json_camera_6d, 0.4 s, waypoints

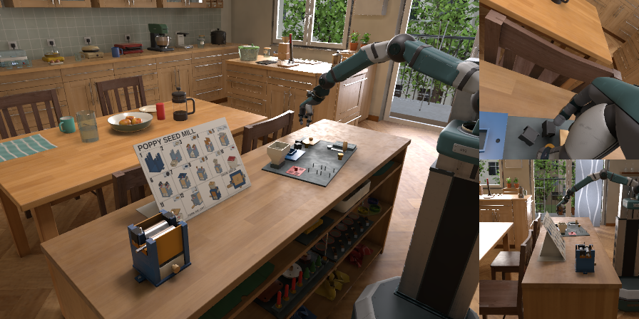R 319 -179 1644, -6 97 24, -41 -25 88, 21, tips 15 22 125, 15 72 126, 6 43 74. Base. Camera 1474, 1 -91 -42
{"arm": {"position": [0.319, -0.179, 1.644], "rotation": [-0.910, 0.045, -0.413, -0.411, -0.246, 0.878], "gripper": 0.021, "thumb": [0.015, 0.022, 0.125], "index": [0.015, 0.072, 0.126], "middle": [0.006, 0.043, 0.074]}, "base": [0.000, 0.000, 0.000]}

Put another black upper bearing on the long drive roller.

{"arm": {"position": [0.301, -0.103, 1.704], "rotation": [-0.910, 0.044, -0.413, -0.410, -0.251, 0.877], "gripper": 0.020, "thumb": [0.015, 0.022, 0.125], "index": [0.015, 0.072, 0.126], "middle": [0.006, 0.044, 0.074]}, "base": [0.000, 0.000, 0.000]}
